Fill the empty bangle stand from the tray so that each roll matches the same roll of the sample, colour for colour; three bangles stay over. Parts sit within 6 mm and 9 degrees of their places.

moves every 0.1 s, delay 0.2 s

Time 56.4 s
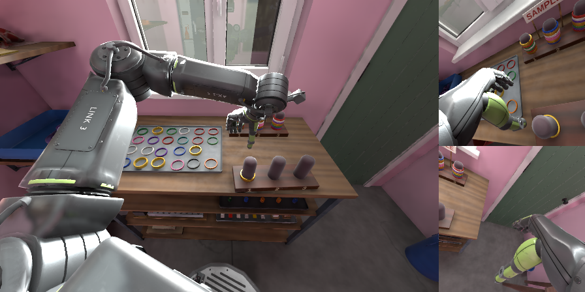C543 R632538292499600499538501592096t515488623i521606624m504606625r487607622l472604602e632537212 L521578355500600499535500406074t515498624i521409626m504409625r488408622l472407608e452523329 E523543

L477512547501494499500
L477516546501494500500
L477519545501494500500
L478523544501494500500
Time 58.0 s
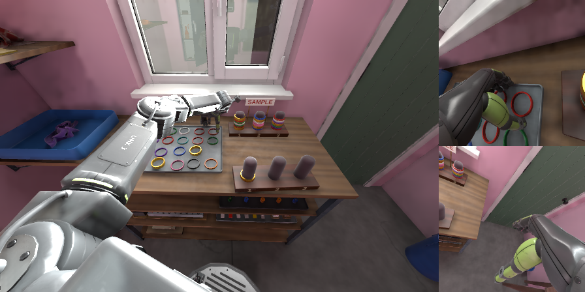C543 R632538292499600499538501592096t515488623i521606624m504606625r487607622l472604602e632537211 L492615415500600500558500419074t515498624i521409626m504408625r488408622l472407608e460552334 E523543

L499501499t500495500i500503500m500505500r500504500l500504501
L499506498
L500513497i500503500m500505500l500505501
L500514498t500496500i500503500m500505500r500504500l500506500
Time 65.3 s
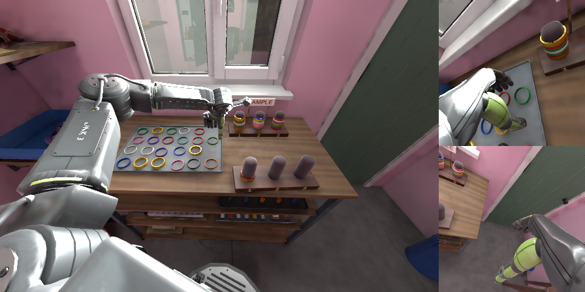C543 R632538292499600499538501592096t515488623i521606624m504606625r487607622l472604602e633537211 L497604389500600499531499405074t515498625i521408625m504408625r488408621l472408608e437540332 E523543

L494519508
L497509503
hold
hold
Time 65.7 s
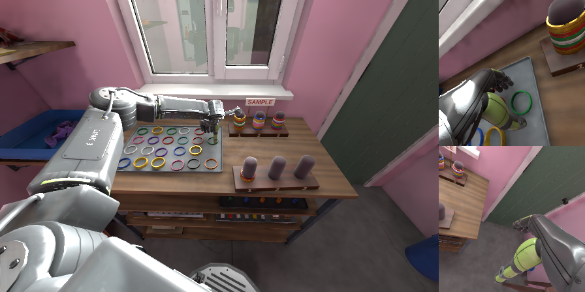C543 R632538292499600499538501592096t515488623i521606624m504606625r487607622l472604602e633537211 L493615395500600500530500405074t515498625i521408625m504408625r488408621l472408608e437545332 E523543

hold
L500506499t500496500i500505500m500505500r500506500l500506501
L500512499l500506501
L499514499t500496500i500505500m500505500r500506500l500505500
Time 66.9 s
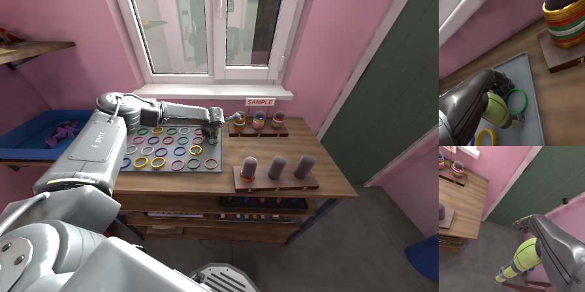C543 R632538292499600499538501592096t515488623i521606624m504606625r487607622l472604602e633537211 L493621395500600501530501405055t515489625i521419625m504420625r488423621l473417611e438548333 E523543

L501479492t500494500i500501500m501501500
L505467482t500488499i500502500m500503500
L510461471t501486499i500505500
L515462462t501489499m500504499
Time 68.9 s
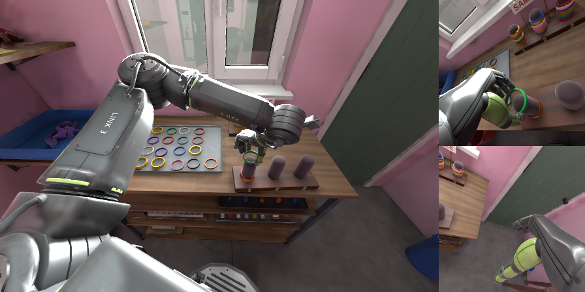C543 R632538292499600499538501592096t515488623i521606624m504606625r487607622l472604602e632537212 L530589337500600500531500405052t516488624i521420625m504420625r488426621l472410609e465527330 E523543

L499514500
L498524500
L499532500
L499535499
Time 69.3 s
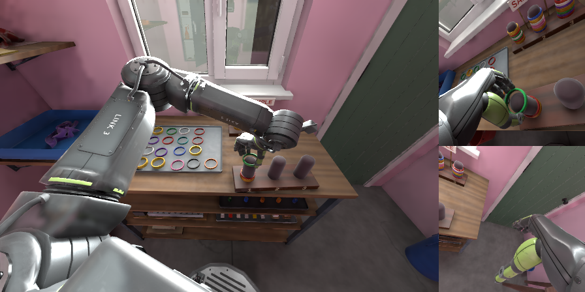C543 R632538292499600499538501592096t515488623i521606624m504606625r487607622l472604602e632537212 L530595337500600500531500405052t516488624i521420625m504420625r488426621l472410609e465530331 E523543

L499531499e508514502
L498522499
L498514500
L498506499
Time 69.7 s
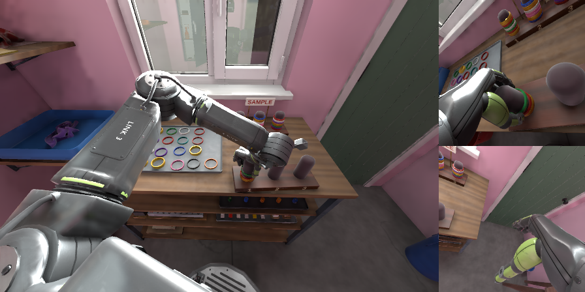C543 R632538292499600499538501592096t515488623i521606624m504606625r487607622l472604602e632537212 L530608337500600500531500405052t516488624i521420625m504420625r488426621l472410609e468536332 E523543

L499501499
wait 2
Lt500494500i500503500m501502500
L499499500t501500500i500500501m500501500
Lt500502500i500498500m500498500r500498500l500498499
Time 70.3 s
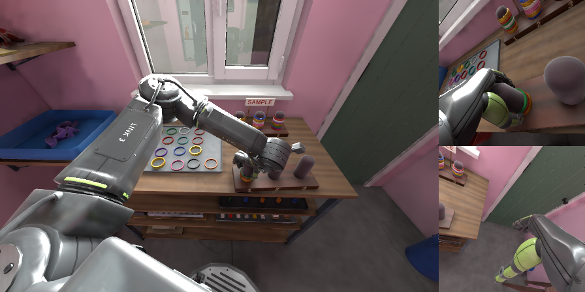C543 R632538292499600499538501592096t515488623i521606624m504606625r487607622l472604602e632537212 L530610337500600500531500405054t515488625i521419626m504420625r488426621l472410609e468537332 E523543

L499497499t500504500i500496500m500496500r500495500l500496498
L499488499m500496500l500498499
L499476500i500497500m500496500r500496500l499500500
L498461501r500492500l499499500
L496449503
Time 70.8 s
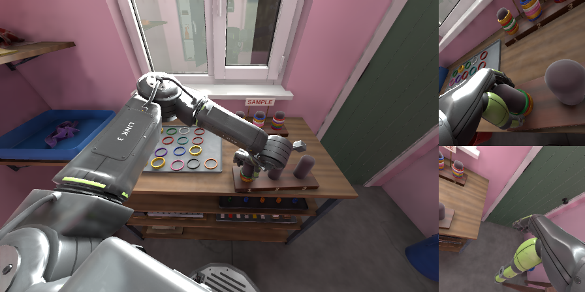C543 R632538292499600499538501592096t515488623i521606624m504606625r487607622l472604602e632537212 L530607337500600500531500405060t515492625i521416626m504417625r488422621l473411609e468536332 E523543

L489446510
L480451518500499500500
L471462528500498500500t500499500
L465474535500497500500
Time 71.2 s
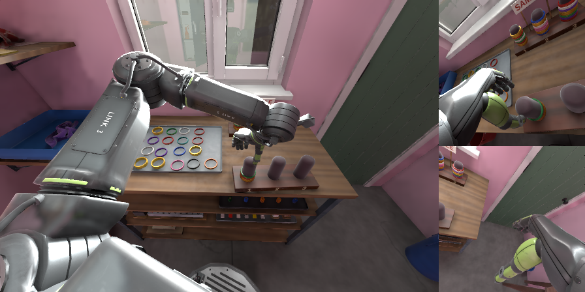C543 R632538292499600499538501592096t515488623i521606624m504606625r487607622l472604602e632537212 L525584342500600500531500405062t515492625i521415626m504415625r488414621l472409609e459524329 E523543

L460485539500497500500
L459493541500496500500
L459500541500496500500
L459504540500495500500
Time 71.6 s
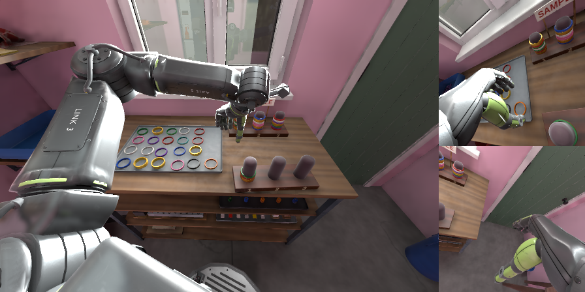C543 R632538292499600499538501592096t515488623i521606624m504606625r487607622l472604602e632537212 L512577356500600500535500406061t515491625i521415626m504415625r488414621l472409609e446523329 E523543

L459508539501495500500
L459511540501495500500
L460515540501495500500e482510498
L461518539501494500500
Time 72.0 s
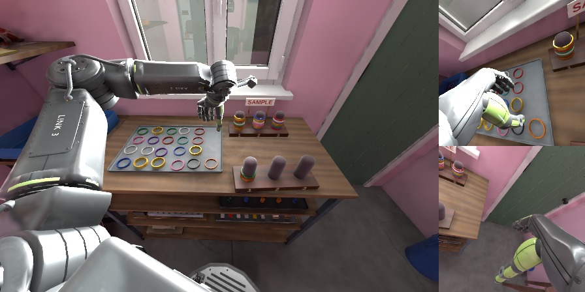C543 R632538292499600499538501592096t515488623i521606624m504606625r487607622l472604602e632537211 L495579373500600500542500409061t515491625i521415626m504415625r488414621l472409609e433527328 E523543

L462520537501494500500
L462522537500495500500
L463524536500495500500
L463527535501495500500
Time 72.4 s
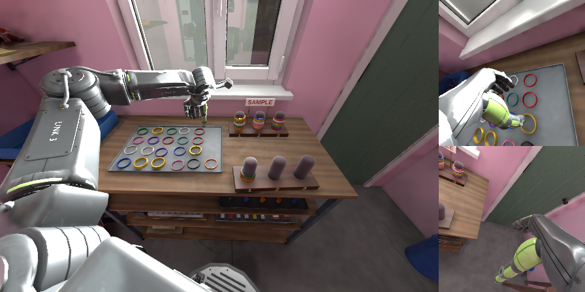C543 R632539292499600499538501592096t515488623i521606624m504606625r487607622l472604602e633537211 L476589392500600499550499413061t515491625i521415626m504415625r488414621l472409609e425534327 E523543

L466530534501496500500
L468532532501496500500
L470534530501496500500
L474535527501497500500
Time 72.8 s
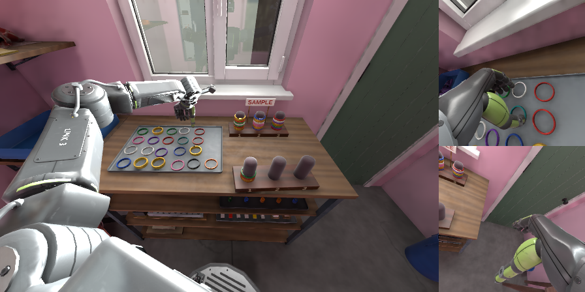C543 R632538292499600499538501592096t515488623i521606624m504606625r487607622l472604602e633537211 L461602407500600499555499417061t515491625i521415626m504415625r488414621l472409609e425542328 E523543

L482529519501498500500
L489519511
L496509505502499499500
hold
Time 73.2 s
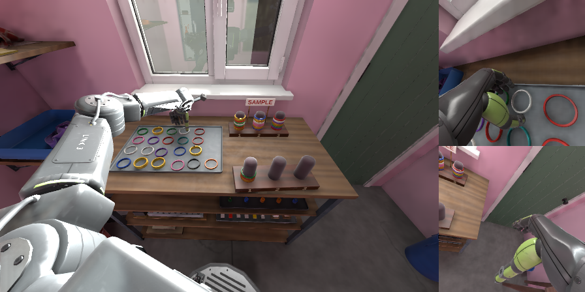C543 R632539292499600499538501592096t515488623i521606624m504606625r487607622l472604602e633537211 L452615415500600499558499418061t515491625i521415626m504415625r488414621l472409609e429549330 E523543

L500499499
hold
L500500499
L500506499
L500512498
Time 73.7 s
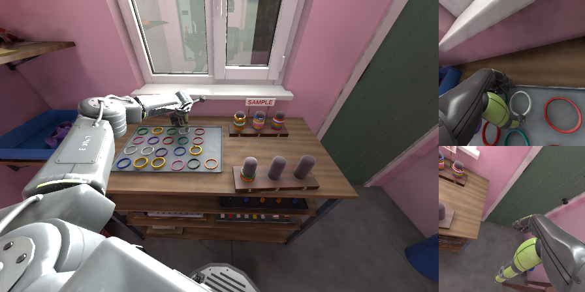C543 R632538292499600499538501592096t515488623i521606624m504606625r487607622l472604602e633537211 L452616416500600500559500419061t515491625i521415626m504415625r488414621l472409609e428550330 E523543

L500513498
L500511499
hold
L499505499499500500500i500497500
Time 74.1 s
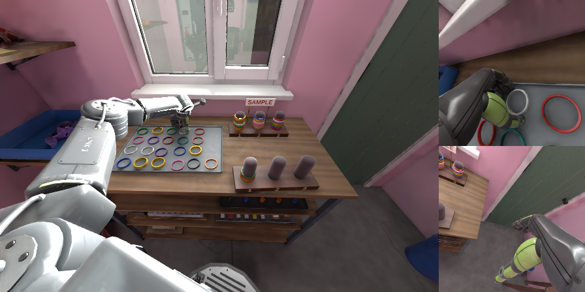C543 R632538292499600499538501592096t515488623i521606624m504606625r487607622l472604602e633537211 L452620416500600500559500419061t515491625i521417626m504415625r488414621l472409609e429552331 E523543

Lr500500501
Li500496500
hold
L500503499r500500502
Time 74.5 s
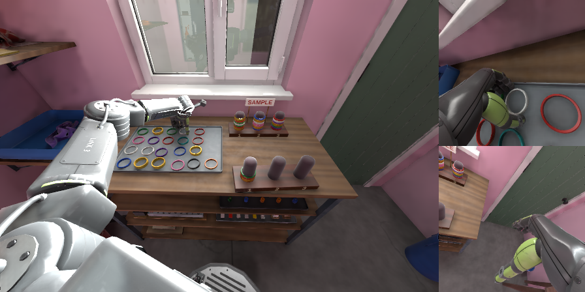C543 R632539292499600499538501592096t515488623i521606624m504606625r487607622l472604602e632537212 L452620416499600501559501419060t515491625i521417626m504415625r488414621l472409609e429552331 E523543

L501502498i501496499
L502502498i501495499
L502502498
L502504499
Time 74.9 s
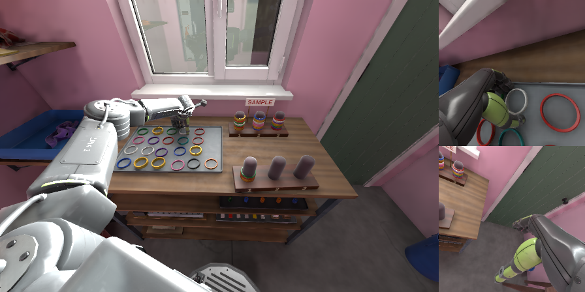C543 R632539292499600499538501592096t515488623i521606624m504606625r487607622l472604602e633537212 L453620416499600501559501419061t515491625i521415625m504415625r487413622l472409609e430552331 E523543

hold
L501505499r500503500
Li501498501
Lr501504500
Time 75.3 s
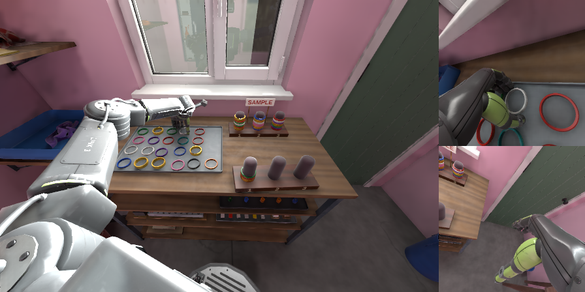C543 R632539292499600499538501592096t515488623i521606624m504606625r487607622l472604602e633537212 L453620416499600501559502419062t515491625i521414625m504415625r487412622l472409609e430552332 E523543

Li502498501r501504500
Lr501504500
hold
hold
hold
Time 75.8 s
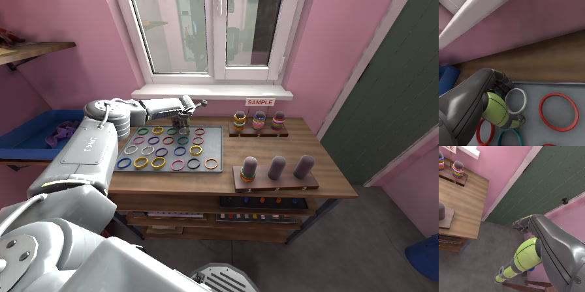C543 R632539292499600499538501592096t515488623i521606624m504606625r487607622l472604602e633537212 L453620416499600501559502419061t515491625i521415626m504415625r488414621l472409609e430552331 E523543

L501501499
L502499498i501497499
L503499498r500503500
L504499497
L505499497r500499500
L504498497i499500500r500498500
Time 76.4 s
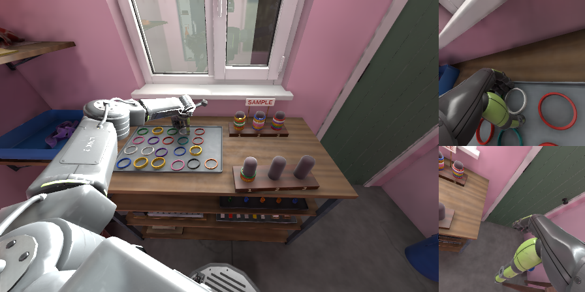C543 R632539292499600499538501592096t515488623i521606624m504606625r487607622l472604602e633537211 L454620415499600500559500419062t515491625i522414625m504415625r488417622l472409609e430552331 E523543

L502499498i499502500
L499500500r500498500
L498502500
L499503500
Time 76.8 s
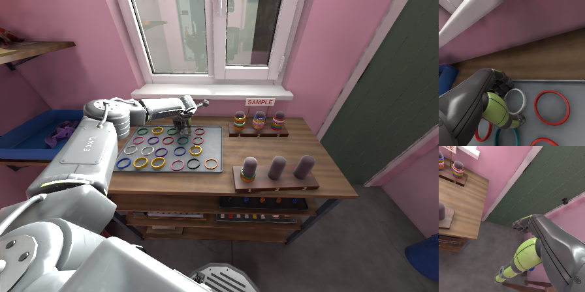C543 R632538292499600499538501592096t515488623i521606624m504606625r487607622l472604602e633537211 L455620414500600500559500419062t515491625i521413625m504415625r488415622l472409609e430552331 E523543

hold
hold
Lt500496500i500506501m500505501r500505500l501505500
hold
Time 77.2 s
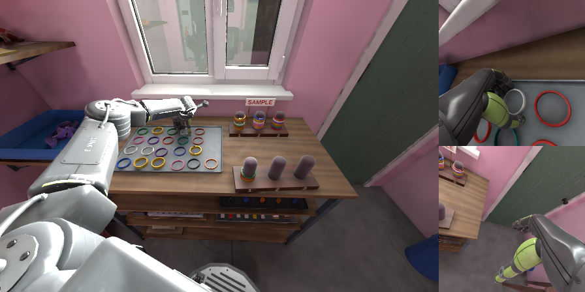C543 R632538292499600499538501592096t515488623i521606624m504606625r487607622l472604602e633537211 L455621415500600500559500419062t515491625i521414625m504415625r488414622l472409609e430552331 E523543

Lt499496500m500505500r500505500l500505500
Lt499496500i500505500m500506500r500505500l500505500
Lt500501500i500500499r500505500l500506500
Lt500497500i500502500m500501500r500505500l500506500
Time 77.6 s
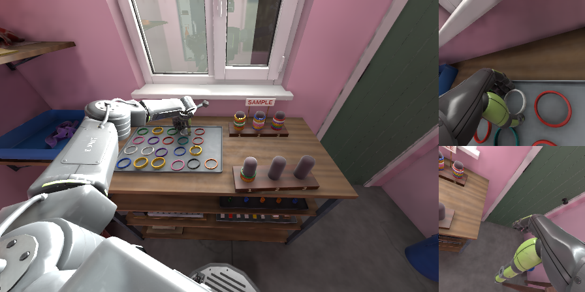C543 R632539292499600499538501592096t515488623i521606624m504606625r487607622l472604602e633537211 L455621415500600500559500419055t515489625i521419626m504419626r488420622l472416609e430552331 E523543

Lt501492499i500503499m500501499
Lt501486499i500506500m500502499
Lt501488499
Lt500488499i500507500m501505500r500502500l500502500
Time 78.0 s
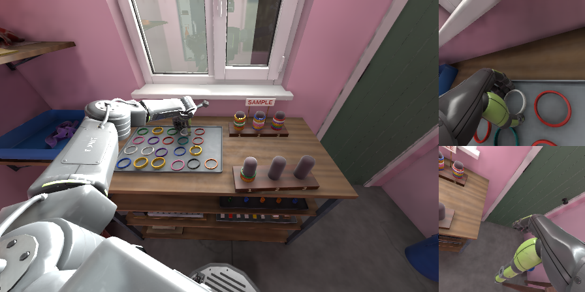C543 R632539292499600499538501592096t515488623i521606624m504606625r487607622l472604602e633537211 L455621415500600500559500419053t515488624i521420625m504419625r488424622l472422609e430552331 E523543

L500499499i500508499
L501491496l500502500
L504480491
L511470479500501500500
L519466468e486477493
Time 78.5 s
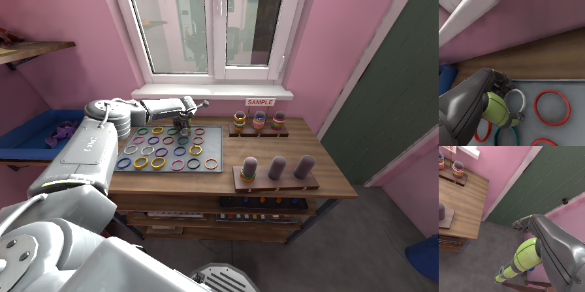C543 R632539292499600499538501592096t515488623i521606624m504606625r487607622l472604602e633537211 L456620414500600500559500419052t515487624i522421625m504419626r488426622l472424609e430551331 E523543

L525468461500502500500
L527473458499503500500
L529477457499504500500
L531480457499505500500
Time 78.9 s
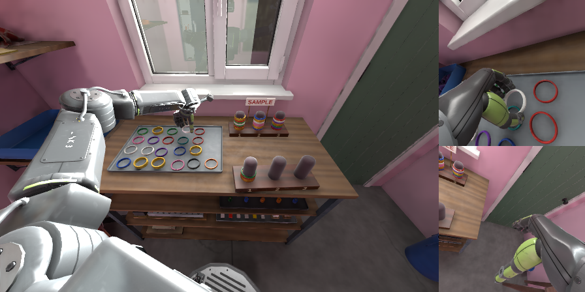C543 R632538292499600499538501592096t515488623i521606624m504606625r487607622l472604602e633537211 L465605400500600501556501417052t515487625i522421625m504419626r488426622l472424609e423541327 E523543

L532482457499506500500
L534483457499506500500
L535485457499506500500
L536486457499506500500
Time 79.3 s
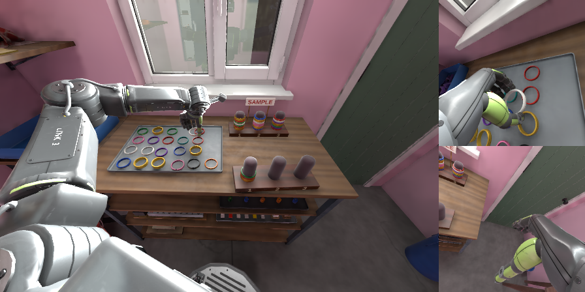C543 R632538292499600499538501592096t515488623i521606624m504606625r487607622l472604602e633537211 L478597382500600501550501413052t515487625i522421625m504419626r488426622l472424609e423537327 E523543

L537488458499506500500e522487505
L539489460499506500500e526485505
L540491461499506500500
L540492462499506500500
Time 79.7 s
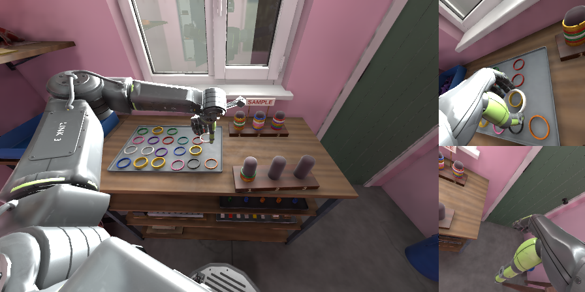C543 R632538292499600499538501592096t515488623i521606624m504606625r487607622l472604602e633537211 L494592364500600501542501409052t515487625i522421625m504419626r488426622l472424609e432532329 E523543

L542493464500505500500
L543495465500505500500
L543497468499504499500
L541498472499503499500
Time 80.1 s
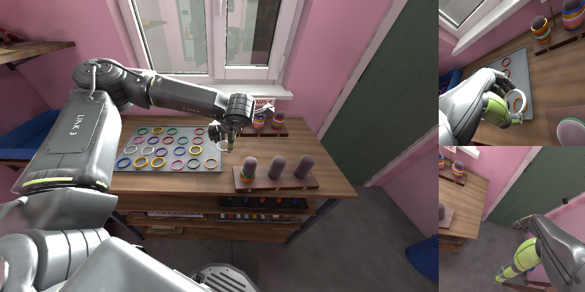C543 R632538292499600499538501592096t515488623i521606624m504606625r487607622l472604602e632537211 L513589349499600501535501406052t515487625i522421625m504419626r488426622l472424609e449528331 E523543

L532499479
L520500487e525493495
L509500494e513493496
Le505496498
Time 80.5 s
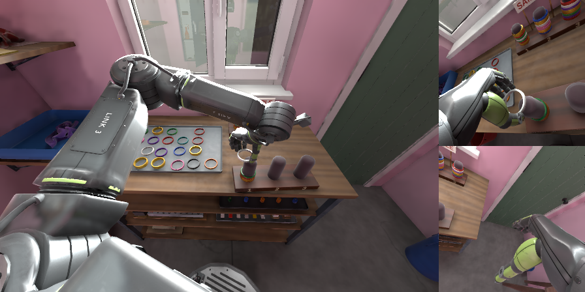C543 R632539292499600499538501592096t515488623i521606624m504606625r487607622l472604602e632537212 L528589338500600500531500405052t515487625i522421625m504419626r488426622l472424609e463527330 E523543

hold
Lt501488499m500505499
hold
hold
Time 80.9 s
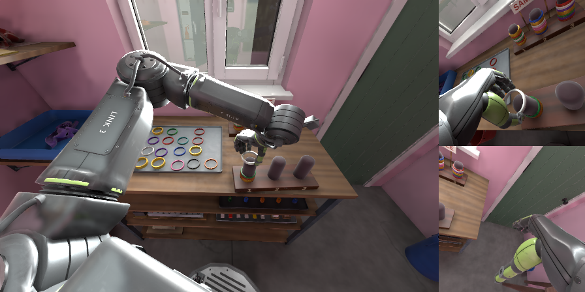C543 R632539292499600499538501592096t515488623i521606624m504606625r487607622l472604602e632537211 L530589337500600500531500405052t516487625i522421625m504419626r488426622l472424609e465526329 E523543

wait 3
L500504501
L502511501
L501521500
L499530500
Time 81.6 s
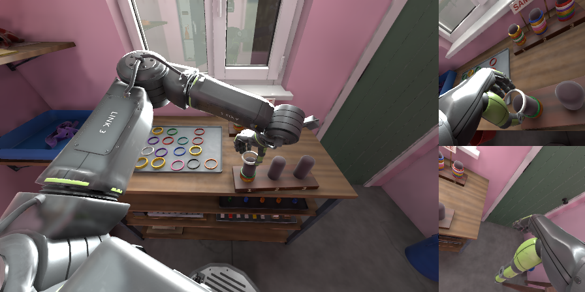C543 R632539292499600499538501592096t515488623i521606624m504606625r487607622l472604602e632537212 L530591338500600500531500405052t516487625i522421625m504419626r488426622l472424609e465527330 E523543

L499532500
L499528499
L498520499
L498512499
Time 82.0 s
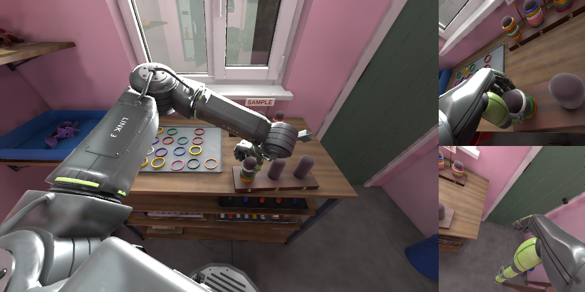C543 R632539292499600499538501592096t515488623i521606624m504606625r487607622l472604602e632537211 L531603338500600500531500405052t516487625i522421625m504419626r488426622l472424609e468534331 E523543

L499505499
hold
hold
hold
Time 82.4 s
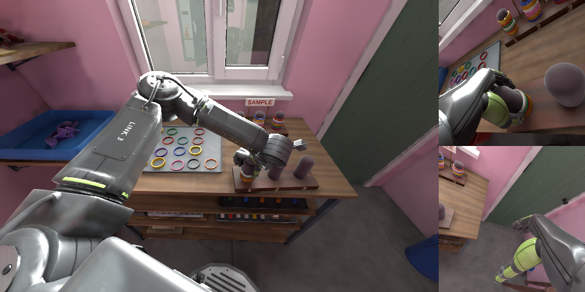C543 R632539292499600499538501592096t515488623i521606624m504606625r487607622l472604602e632537212 L531608338500600500531500405052t516487625i522421625m504419625r488426622l472424609e468536332 E523543

Lt500494500i499503500m500502500
L499499500t500499500i500500501m500501500
L499498500t500502500i500498500m500498500r500498500l500498500
L498496500t500504500i500496500m500496500r500495500l500495500
L498488499t500510500i500489500m500489500r500483500l500487500
L499477499t500510500i500489500r500485500l501487499
L498461501t499506500i500493500m500494500r500488500
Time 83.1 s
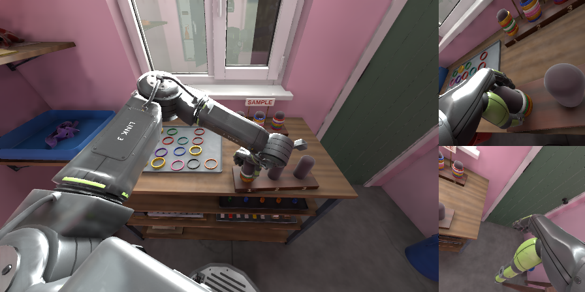C543 R632539292499600499538501592096t515488623i521606624m504606625r487607622l472604602e632537211 L531607338500600500531500405058t516490625i521418626m504417626r488423622l472421609e468535331 E523543

L495449504
L486448511l500499500
L476453518500499500500
L466463526500498500500
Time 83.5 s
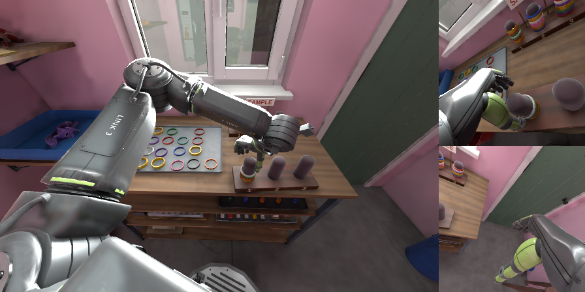C543 R632539292499600499538501592096t515488623i521606624m504606625r487607622l472604602e632537211 L529589339500600500531500405074t515498625i522409626m504409626r488409622l473409608e462525329 E523543

L461474531500497500500l499498499
L457484534500497500500
L455491535500496500500
L455497535500496500500l500501500
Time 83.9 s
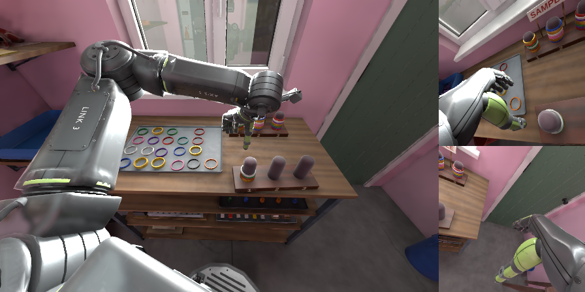C543 R632539292499600499538501592096t515488623i521606624m504606625r487607622l472604602e632537212 L515576351500600500534500406074t515498625i522409626m504409626r488409622l473408608e444522328 E523543

L455501535501495500500l501502501
L454506536501495501500e469509494
L455509535500495500500e472510494
L455511535500495500500l500499500e474512494
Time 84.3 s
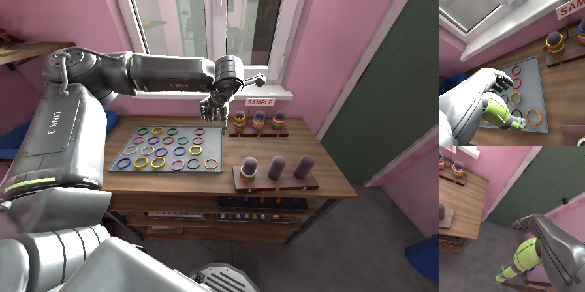C543 R632539292499600499538501592096t515488623i521606624m504606625r487607622l472604602e633538211 L496575366500600500540500408074t515498625i521409626m504409626r488409622l472408608e429526326 E523543

L456514534501495500500e478513495
L456517534501494500500
L457518534501494500500l500499500
L458521533501495500500
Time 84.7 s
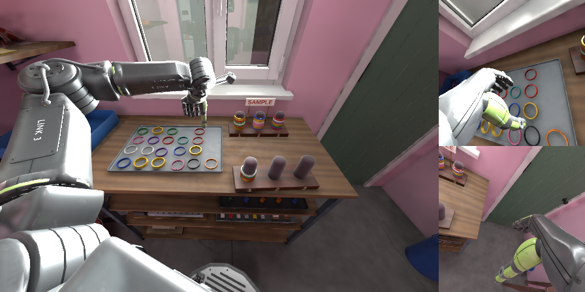C543 R632538292499600499538501592096t515488623i521606624m504606625r487607622l472604602e633537211 L479580379500600499546500411074t515498625i521409626m504409626r488409622l473408608e421529324 E523543

L460522532501495500500
L460525531501495500500
L460527530501495500500
L463529529501496500500
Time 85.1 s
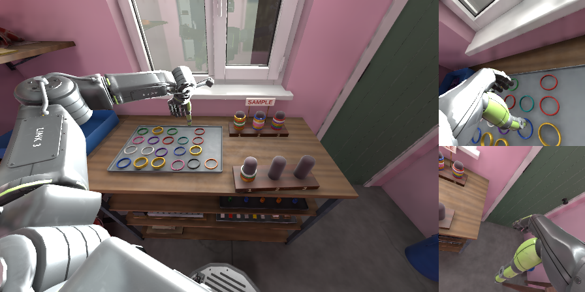C543 R632538292499600499538501592096t515488623i521606624m504606625r487607622l472604602e633537211 L459590396500600500554500416074t515498625i521409626m504409626r488409622l472407608e415537323 E523543

L465532528501496500500
L467535526501496500500
L471535524501497500500
L479529517501498500500
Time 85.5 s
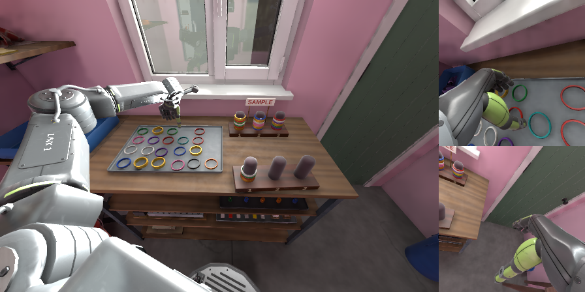C543 R632538292500600499538501592096t515488623i521606624m504606625r487607622l472604602e633537211 L443604408500600500559500419074t515498625i521409626m504409626r488409622l472407608e416545325 E523543

L488520510
L495509504
hold
hold
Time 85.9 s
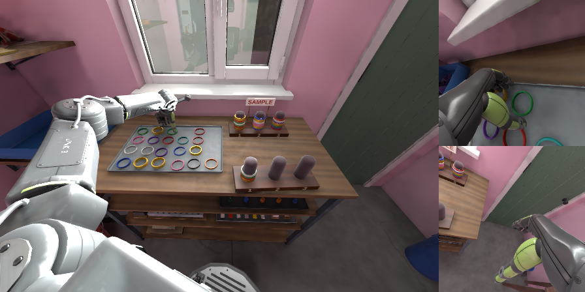C543 R632538292500600499538501592096t515488623i521606624m504606625r487607622l472604602e633537211 L435615414500600500561500421074t515498625i521409626m504409626r488409622l472407608e419549326 E523543

hold
hold
hold
L502499499
hold
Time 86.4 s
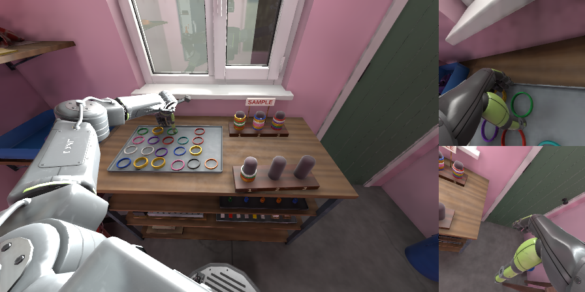C543 R632538292499600499538501592096t515488623i521606624m504606625r487607622l472604602e633537211 L435615415500600500561500421074t515498625i521409626m504409626r488409622l472407608e419549326 E523543

L501499499
hold
hold
L500506498t500497500i500503500m500505500r500504500l500509501
L501513498
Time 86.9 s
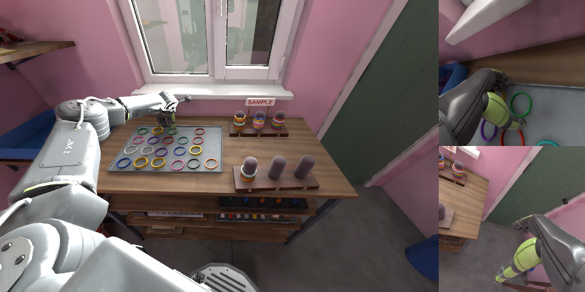C543 R632538292499600499538501592096t515488623i521606624m504606625r487607622l472604602e633537211 L435615415500600500561500421074t515498625i521409626m504409626r488409622l472407608e419550326 E523543

L501514498i500503500r500504500l500508501e505503503
L500510499t500497500i500503500m500505500r500504500l500506500
L500504499t500497500i500504500m500505500r500504500l500506500
Lm500505500r500504500l500505500
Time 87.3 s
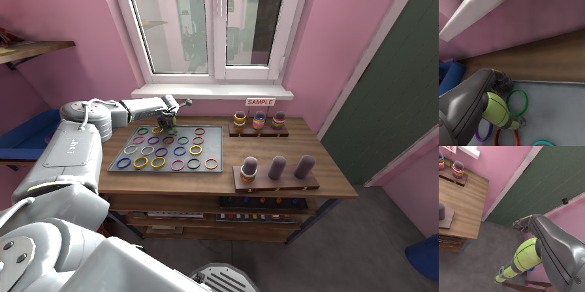C543 R632538292499600499538501592096t515488623i521606624m504606625r487607622l472604602e633537211 L436621415500600500561500421067t515495625i521412626m504414626r488413622l473417609e420551327 E523543

Lt500497500i500504500m500505500r500505500l500506500
Lt500497500i500504500m500505500r500505500l500506500
Lt500496500i500504500m500505500r500505500l500506500
L500498498i500505500m500505500r500505500l500505500
